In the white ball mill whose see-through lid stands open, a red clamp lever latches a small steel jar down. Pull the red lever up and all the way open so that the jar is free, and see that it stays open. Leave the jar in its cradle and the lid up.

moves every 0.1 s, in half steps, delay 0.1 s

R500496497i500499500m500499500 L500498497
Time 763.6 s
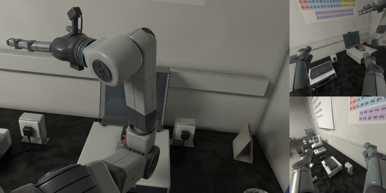C530 R445551400423507563564504577126t500425646i512574647m488574647e508634391 L356585347547507588586522453126t500575645i512426647m488426647e319656241

Ri500495500m500495500
Ri500480505m500480505
Ri500474506m500474506
Ri500474504m500474504
Ri500474502m500474502
Ri500474499m500474499
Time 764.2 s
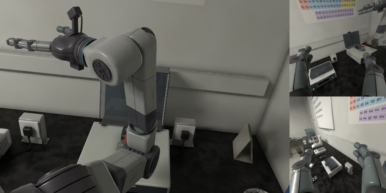C530 R445551400423507563564504577104t500425646i512546652m488546652e508634391 L356585347547507588586522453126t500575645i512426647m488426647e319656241

Ri500475497m500475497
Ri500475495m500475495
Ri500476493m500476493
Ri500477491m500477491
Ri500481491m500481491
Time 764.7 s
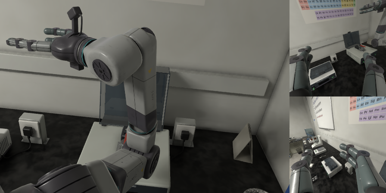C530 R445551400423507563564504577068t500425645i512509647m488509647e508634391 L356585347547507588586522453126t500575645i512426647m488426647e319656241

Ri500487491m500487491
Ri500491492m500491492
Ri500494493m500494493
R501498494i500495493m500495493
R501496492i500496493m500496493
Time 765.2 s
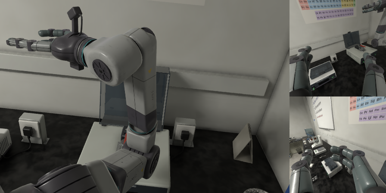C530 R445551400423507563564504577049t500425645i512491634m488491634e508634391 L356585347547507588586522453126t500575645i512426647m488426647e319656241

Ri500496493m500496493
Ri500497494m500497494
hold
R500496497
R500498497
R508510507496506498500
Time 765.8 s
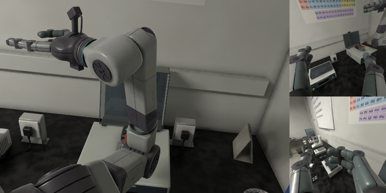C530 R445551399423507563564504577044t500425645i512486625m488486625e508633391 L356585347547507588586522453126t500575645i512426647m488426647e319656241

R516526520489512496500e519514482
R526544530484518492500e538518470
R534556534477522490500e556516458
R537562532474524490500e566512451
R538564529476526489500e560510450
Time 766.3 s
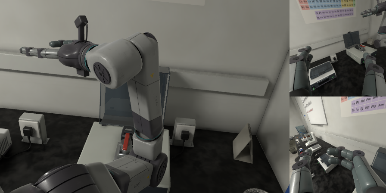C530 R451561406432519571573510568044t500425645i512486625m488486625e515637385 L356585347547507588586522453126t500575645i512426647m488426647e319657241

R538568529476528489500e560506447
R537568524476528489500e562500443
R537568522476526489500e556498446
R538570519474526490500e552494446
R540572515474526490500e554488442
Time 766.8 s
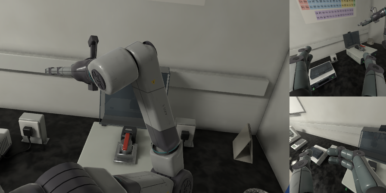C530 R461580414453542578588515545044t500425645i512486625m488486625e531639371 L356585347547507588586522453126t500575645i512426647m488426647e319656241

R539572510476526489500e554482442
R538574506476526489500e546482446
R537576504474526490500e546476446
R537576502476526489500e543472448
R540580499476526489500e539468449
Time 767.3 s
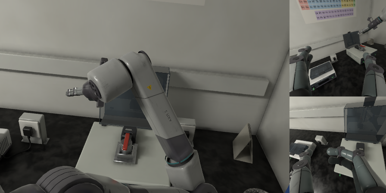C530 R472601418476563574597514519044t500425645i512486625m488486625e544635355 L356585347547507588586522453126t500575645i512426647m488426647e319656241

R541580494474526490500e536466452
R539582492474526490500e531466458
R540582489476526489500e521480466
R540584486477526490500e511492471
R541586481474526490500e510494474
